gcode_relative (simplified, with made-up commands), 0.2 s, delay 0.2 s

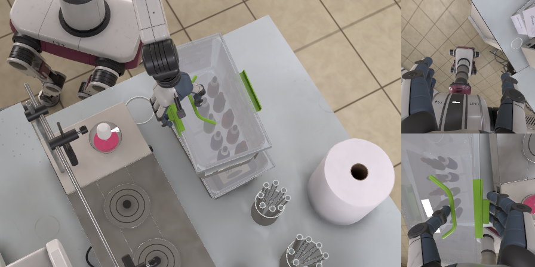R 566 -542 317, 24 -4 -97, -77 -61 -17, 69, tips 0 -43 144, 23 43 147, 0 43 147, -23 41 147. L 385 -39 515, 0 0 -100, 0 -100 0, 126, tips 0 76 145, 23 -74 147, 0 -74 147, -23 -74 147. Camera 715 -1157 1774, -5 36 -93, 96 28 5

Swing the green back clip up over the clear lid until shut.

T1 G91 G1 X-5.4 Y-4.1 Z13.1 A0.0 B0.0 C0.0 S99.2
T1 M100 (thumb) 0.0 -9.5 -0.7
T1 M100 (index) 0.0 7.9 0.1
T1 M100 (middle) 0.0 7.2 0.1
T1 M100 (ring) 0.0 4.5 0.0
